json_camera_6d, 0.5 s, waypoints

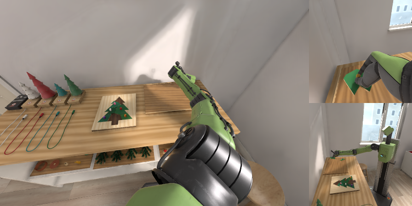R 280 -171 827, 25 11 96, 94 19 -27, 3, tips 17 33 124, 16 57 125, 7 45 62, -10 44 56. Base. Head -49 46. Camera 558, 0 -70 -72
{"arm": {"position": [0.280, -0.171, 0.827], "rotation": [0.211, -0.976, 0.062, 0.945, 0.188, -0.268], "gripper": 0.003, "thumb": [0.017, 0.033, 0.124], "index": [0.016, 0.057, 0.125], "middle": [0.007, 0.045, 0.062], "ring": [-0.010, 0.044, 0.056]}, "base": [0.000, 0.000, 0.000], "head": [-0.849, 0.799]}

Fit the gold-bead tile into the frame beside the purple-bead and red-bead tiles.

{"arm": {"position": [0.278, -0.132, 0.802], "rotation": [0.470, -0.880, 0.068, 0.813, 0.402, -0.422], "gripper": 0.000, "thumb": [0.017, 0.048, 0.119], "index": [0.019, 0.044, 0.120], "middle": [0.007, 0.044, 0.063], "ring": [-0.010, 0.044, 0.056]}, "base": [0.000, 0.000, 0.000], "head": [-0.848, 0.799]}
